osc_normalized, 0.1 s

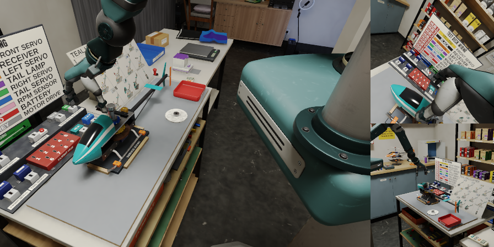R 336 509 264, 0 0 -100, 50 87 0, 82, tips 15 -1 125, 21 95 126, 4 96 125. Base. Camera -188 359 604, 76 -17 -63, -18 -98 5

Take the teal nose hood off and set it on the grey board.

[0.003, -0.004, -0.056, 0.000, 0.000, 0.000, -0.71, 0.000, 0.000, 0.000, 0.000, 0.000, 0.000, 0.000, 0.000, 0.000, 0.000, 0.000, 0.000]
